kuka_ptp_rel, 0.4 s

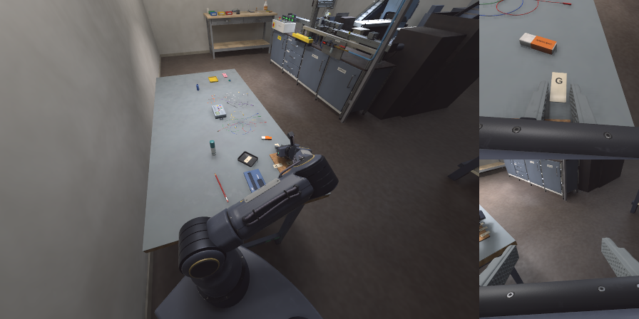R joints 36 -33 -15 133 60 53 73, 323 -333 294, 91 25 -34, 27 -96 2, 110. L joints -30 79 -57 70 139 -29 106, 698 307 15, 49 69 -53, 81 -58 0, 28. Torso joints 496. Camera 33 49 658, 51 43 -74, 64 -77 0

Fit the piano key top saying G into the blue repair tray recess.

L: PTP_REL {A1 0.06, A2 0.21, A3 -0.11, A4 -0.17, A5 -0.05, A6 0.01, A7 0.15}
L: GRIP(22.0)
